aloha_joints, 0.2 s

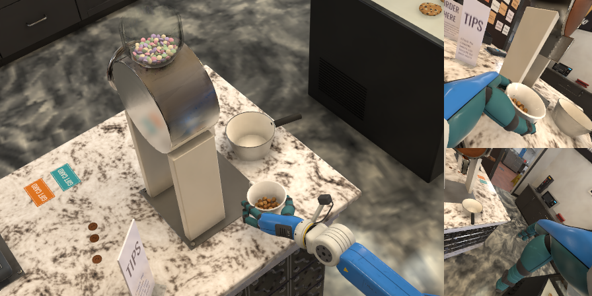R joints -7 125 23 111 108 -58 33, 509 -339 395, 0 0 -100, 100 0 0, 96, tips 15 -12 123, 21 106 124, 4 106 125. L joints 13 35 -18 97 27 -26 88, 666 192 90, 51 -78 -38, -84 -55 0, 81, tips 14 -1 124, 21 -102 125, 4 -92 125. Torso joints 729. Base. Camera 321 1018 1282, 32 -59 -74, -91 -40 -8
[0.228, 0.612, -0.307, 1.699, 0.469, -0.449, 1.529, 0.84, 0.014, -0.001, 0.124, 0.021, -0.102, 0.125, 0.004, -0.092, 0.125, -0.123, 2.173, 0.409, 1.930, 1.883, -1.015, 0.585, 1.00, 0.015, -0.012, 0.123, 0.021, 0.106, 0.124, 0.004, 0.106, 0.125, 0.729, 0.000, 0.000, 0.000]

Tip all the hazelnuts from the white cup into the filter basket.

[0.259, 0.560, -0.293, 1.749, 0.384, -0.555, 1.535, 0.69, 0.017, -0.032, 0.123, 0.020, -0.085, 0.129, 0.004, -0.083, 0.124, -0.121, 2.170, 0.408, 1.930, 1.881, -1.016, 0.584, 1.00, 0.015, -0.012, 0.123, 0.021, 0.106, 0.124, 0.004, 0.106, 0.125, 0.729, 0.000, 0.000, 0.000]
